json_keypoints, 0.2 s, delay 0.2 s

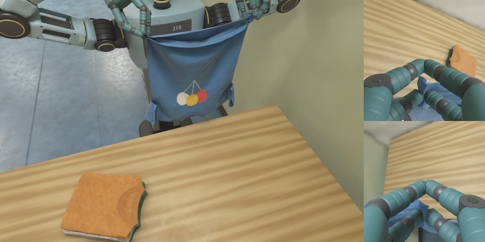R 323 -116 1283, 68 35 -65, 0 -88 -47, 0, tips 19 -3 131, 19 6 133, -19 7 132, -19 -7 132. L 326 206 1283, 68 -35 -65, 0 -88 47, 0, tips 19 4 131, 19 -5 133, -19 -8 129, -19 7 128. Base. Camera 839 -173 1567, -57 19 -80, 30 95 1
{"right": {"points": [242.0, -157.8, 1360.8, 323.3, -107.5, 1287.5, 323.3, -125.2, 1278.2], "thumb": [18.6, -3.1, 130.8], "index": [18.6, 5.8, 132.7], "middle": [-18.6, 7.4, 132.5], "ring": [-18.6, -7.4, 132.4]}, "left": {"points": [245.2, 248.0, 1360.9, 326.4, 197.5, 1287.7, 326.4, 215.1, 1278.3], "thumb": [18.7, 4.3, 131.0], "index": [18.6, -4.6, 132.6], "middle": [-18.6, -8.5, 128.6], "ring": [-18.6, 7.0, 128.1]}, "base": [0.0, 0.0, 0.000]}

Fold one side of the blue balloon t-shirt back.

{"right": {"points": [245.1, -159.4, 1333.6, 319.3, -107.1, 1254.6, 319.4, -124.8, 1245.4], "thumb": [18.6, 23.7, 111.6], "index": [18.6, -35.8, 97.8], "middle": [-18.6, -34.4, 98.5], "ring": [-18.6, 34.8, 98.6]}, "left": {"points": [248.9, 249.8, 1334.0, 323.0, 197.4, 1254.9, 322.9, 215.1, 1245.6], "thumb": [18.7, -23.1, 112.2], "index": [18.6, 36.0, 97.9], "middle": [-18.6, 24.0, 105.4], "ring": [-18.6, -23.9, 106.1]}, "base": [0.1, 0.0, 0.000]}
